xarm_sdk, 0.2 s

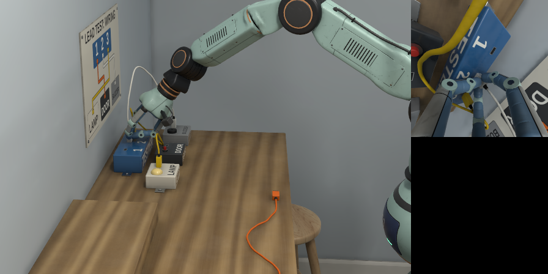R 709 -216 922, 62 2 -79, 79 -1 62, 6, tips 0 -4 141, 13 5 145, -13 4 145. Base. Camera 384 1512 1557, 7 -94 -34, -100 -7 0
arm.set_servo_cartesian([709.4, -215.7, 921.7, 142.0, -1.0, 90.3])
arm.set_gripper_position(34)
arm.move_thumb(0.0, -4.4, 141.5)
arm.move_index(13.4, 4.6, 145.1)
arm.move_middle(-13.3, 4.4, 145.1)
base.move(0.0, 0.0, 0.0)

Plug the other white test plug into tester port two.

arm.set_servo_cartesian([710.2, -215.2, 919.7, 142.3, -1.1, 90.4])
arm.set_gripper_position(25)
arm.move_thumb(0.0, -17.4, 145.5)
arm.move_index(14.4, 8.6, 145.1)
arm.move_middle(-14.3, 8.4, 145.1)
base.move(0.0, -0.1, 0.0)
